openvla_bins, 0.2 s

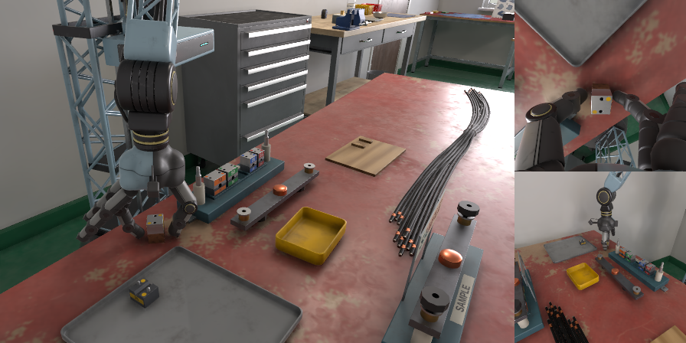R -196 108 753, -7 88 46, -98 2 -20, 44, tips 0 -35 176, 30 124 157, 0 32 178, -30 124 158. Camera 477, 3 -88 -47

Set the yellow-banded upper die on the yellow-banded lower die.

128 121 125 128 128 128 74 128 129 128 128 128 128 128 127 129 128 128 128
